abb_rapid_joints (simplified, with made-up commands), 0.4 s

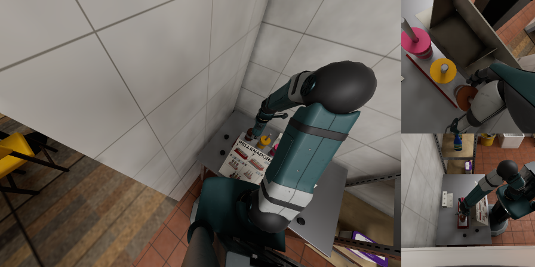R joints 3 30 118 33 -165, 509 -44 242, 57 -18 -80, -77 24 -60, 92, tips 15 -6 124, 24 100 125, 7 101 125. Torso joints 755. Base. Camera 5 189 931, 49 12 -86, 24 -97 0
MoveAbsJ [2.6,29.6,117.6,33.2,-165.1], v10, fine, tool0;
g_MoveTo 91.7;
Set_thumb [15.1,-6.4,124.4];
Set_index [23.9,99.5,125.3];
Set_middle [7.2,101.1,125.0];
Set_torso [755.3];
Set_base [0.0,0.0,0.0];

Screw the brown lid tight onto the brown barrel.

MoveAbsJ [0.2,31.5,114.6,33.9,-117.1], v30, fine, tool0;
g_MoveTo 90.8;
Set_thumb [15.2,-5.8,124.5];
Set_index [23.8,99.2,125.5];
Set_middle [6.4,98.8,125.6];
Set_base [-0.1,0.0,0.0];
